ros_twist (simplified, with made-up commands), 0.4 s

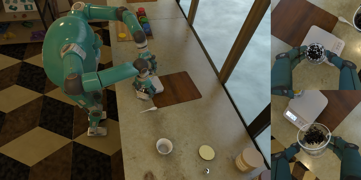R 417 -434 116, 14 11 -98, 81 -58 5, 62, tips 0 -43 145, 12 37 146, -12 36 146. L 468 -271 97, 26 -33 -91, -79 -61 0, 44, tips 0 31 145, 12 -30 146, -12 -31 146. Base. Camera 283 -1107 983, 7 62 -78, 99 -10 1

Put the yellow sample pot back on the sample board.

right_twist: {linear: {x: 0.067, y: -0.022, z: -0.002}, angular: {x: 0.35, y: -0.43, z: -0.42}}
right_gripper: {position: 0.048}
right_thumb: {thumb_x: 0.000, thumb_y: 0.000, thumb_z: 0.000}
right_index: {index_x: 0.000, index_y: 0.000, index_z: 0.000}
right_middle: {middle_x: 0.000, middle_y: 0.000, middle_z: 0.000}
left_twist: {linear: {x: -0.017, y: 0.237, z: 0.015}, angular: {x: 0.00, y: 0.00, z: 0.00}}
left_gripper: {position: 0.029}
left_thumb: {thumb_x: 0.000, thumb_y: 0.000, thumb_z: 0.000}
left_index: {index_x: 0.000, index_y: 0.000, index_z: 0.000}
left_middle: {middle_x: 0.000, middle_y: 0.000, middle_z: 0.000}
cmd_vel: {linear: {x: 0.000, y: 0.000}, angular: {z: 0.000}}
